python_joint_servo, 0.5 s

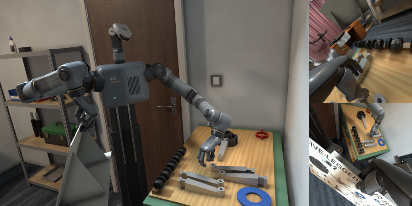R joints 53 81 -33 117 102 -99 -27, 482 -291 1234, -11 -49 -87, 18 85 -50, 0, tips 17 40 123, 24 53 125, 6 53 124, -14 43 56. L joints 14 48 -19 93 82 -72 -63, 519 275 918, 1 0 -100, -21 98 0, 48, tips 17 -15 124, 26 -79 125, 6 -79 125, -13 -40 67. Torso joints 803. Base. Camera 1372 -295 1545, -90 33 -28, 37 92 -10
right.servo_j([0.931, 1.411, -0.572, 2.050, 1.782, -1.723, -0.479])
right.gripper.move(0.000)
right.move_thumb(0.017, 0.040, 0.123)
right.move_index(0.024, 0.053, 0.125)
right.move_middle(0.006, 0.053, 0.124)
right.move_ring(-0.014, 0.043, 0.056)
left.servo_j([0.246, 0.830, -0.338, 1.630, 1.427, -1.257, -1.103])
left.gripper.move(0.048)
left.move_thumb(0.017, -0.015, 0.124)
left.move_index(0.026, -0.079, 0.125)
left.move_middle(0.006, -0.079, 0.125)
left.move_ring(-0.013, -0.040, 0.067)
torso.move(0.803)
base.move(0.000, 0.000, 0.000)

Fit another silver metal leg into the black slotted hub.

right.servo_j([0.934, 1.410, -0.572, 2.053, 1.782, -1.726, -0.475])
right.move_thumb(0.025, 0.081, 0.098)
right.move_index(0.022, 0.027, 0.110)
right.move_middle(0.006, 0.038, 0.116)
left.servo_j([0.340, 0.637, -0.477, 1.620, 1.004, -1.042, -0.492])
left.move_index(0.027, -0.080, 0.125)
left.move_ring(-0.013, -0.040, 0.066)
